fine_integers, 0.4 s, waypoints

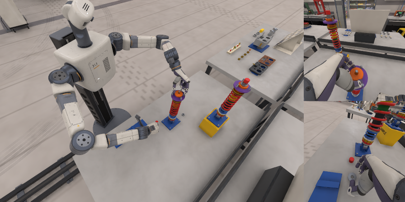R 501 -36 31, -31 21 -93, 57 82 0, 26, tips 16 18 107, 16 75 108, 6 44 75, -10 40 66, -22 39 60. L 613 106 355, 10 -57 -81, -98 -18 1, 27, tips 19 -17 124, 15 -74 126, 7 -44 65, -10 -42 57, -22 -41 52. Base. Camera 721 -455 987, -28 54 -80, 87 49 3
50108,-3623,3058,-8330,-26452,-1602,2614,1581,1831,10681,1620,7532,10774,625,4358,7466,-972,4028,6629,-2152,3936,6002,61265,10579,35512,20474,-17068,6459,2689,1885,-1724,12386,1537,-7419,12553,658,-4407,6498,-1028,-4182,5747,-2170,-4095,5209,0,0,0

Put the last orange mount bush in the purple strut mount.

50177,-3626,3016,-8328,-26442,-1598,2590,1591,1850,10684,1623,7519,10772,627,4360,7391,-977,3963,6577,-2137,3936,6009,61258,10566,36379,20540,-17135,6421,1295,1274,-2224,12338,1601,-6577,12428,656,-4409,6489,-1045,-4201,5732,-2113,-4013,5272,-2,1,-1
